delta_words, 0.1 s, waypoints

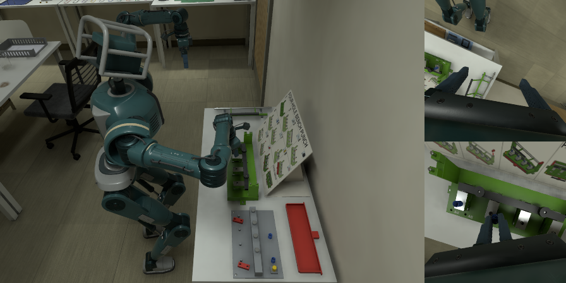R 64 914 928, 23 96 12, 48 0 -88, 14. L -162 651 1318, 0 100 0, -19 0 98, 110. Base. Camera 1007, -3 67 74, 100 4 0

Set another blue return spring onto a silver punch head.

R down 3 away 7 tipaway 0 close 5 L right 0 B500500500
